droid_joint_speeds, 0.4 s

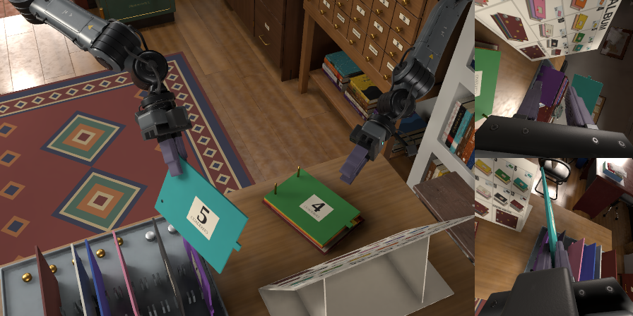R joints 56 52 -68 109 -36 -38 59, 608 -170 338, 72 26 -64, 63 -64 44, 9. L joints 22 58 -58 100 -2 2 -35, 538 200 222, 68 -62 -39, 33 -20 92, 41. Torso joints 641. Base. Camera 1271 -58 1081, -68 1 -73, 3 100 -2

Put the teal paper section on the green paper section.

[0.15, -0.44, -0.24, -0.01, -0.10, -0.37, -0.65, 1.00, 0.72, -0.38, 0.12, 0.01, -1.18, -0.77, 0.87, 0.57, 0.000, 0.000, 0.000, 0.000]
